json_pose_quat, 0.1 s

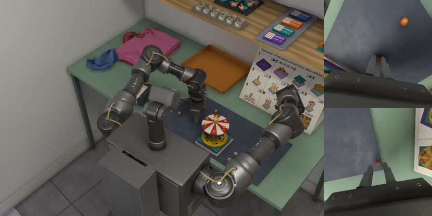R 674 -268 54, 0 0 -100, 100 -9 0, 30. L 542 158 22, 0 0 -100, 92 39 0, 13. Base. Camera -653 -635 1566, 53 46 -71, 61 -79 -5
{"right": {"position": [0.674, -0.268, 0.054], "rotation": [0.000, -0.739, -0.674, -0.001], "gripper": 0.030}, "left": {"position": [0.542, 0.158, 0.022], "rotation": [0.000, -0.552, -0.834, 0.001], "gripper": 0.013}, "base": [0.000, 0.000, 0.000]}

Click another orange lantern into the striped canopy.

{"left": {"position": [0.542, 0.158, 0.027], "gripper": 0.000}}
